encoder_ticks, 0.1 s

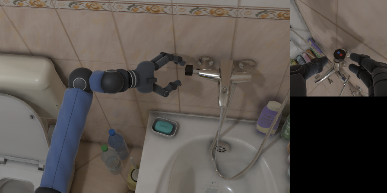R joints 37 -11 13 97 74 -36 -86, 917 -515 993, 51 -70 -49, 68 -1 73, 53, tips 0 -38 176, 15 38 178, -15 38 178. Torso joints 699. Camera 198 -655 2115, 47 18 -86, 17 -98 -12
2473,1923,2194,3147,2887,1644,1065,53,0,-38,176,15,38,178,-15,38,178,699

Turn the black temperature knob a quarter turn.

2478,1941,2204,3118,2860,1629,1092,53,0,-39,177,15,37,178,-15,37,178,698
